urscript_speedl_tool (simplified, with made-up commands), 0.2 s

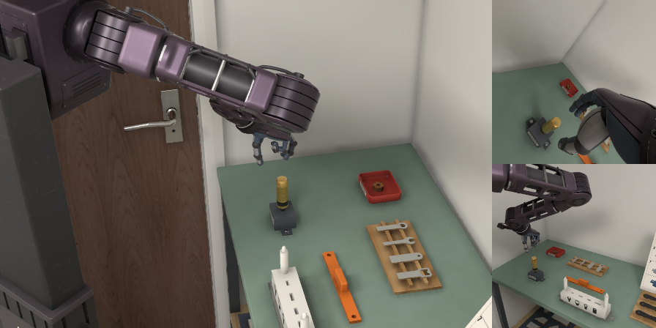R 18 993 1459, 0 100 0, 92 0 39, 45, tips 11 10 104, 20 67 105, 6 68 105, -8 34 52, -18 33 47. Base. Camera 2041, -2 57 82, 100 4 0

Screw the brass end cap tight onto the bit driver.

speedl(in_tool([-0.016, -0.055, -0.051, -0.01, 0.00, -0.09]), a=5)
rq_move(112)
set_thumb([0.002, 0.007, 0.000])
set_index([0.000, 0.000, 0.000])
set_middle([0.000, 0.000, 0.000])
set_ring([0.000, -0.006, 0.007])
set_little([-0.001, -0.002, 0.005])
set_base([0.000, 0.000, 0.00])
